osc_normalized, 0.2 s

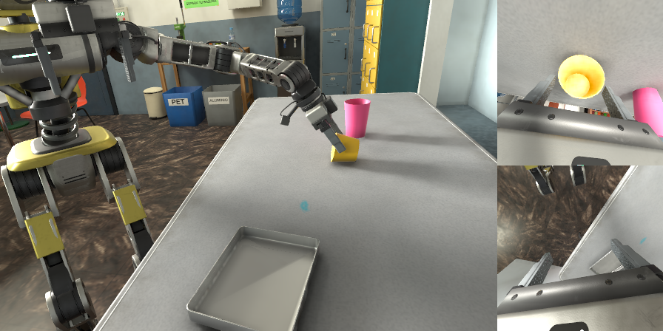R 397 74 1043, 0 0 -100, 0 100 0, 110. L 462 615 799, 39 39 -83, -71 71 0, 89. Camera 1009 -10 1122, -77 47 -42, 55 83 -8

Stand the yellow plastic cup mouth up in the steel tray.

[0.000, 0.000, 0.000, 0.000, 0.000, 0.000, -1.00, 0.045, 0.034, -0.098, 0.005, -0.009, 0.003, -0.56]
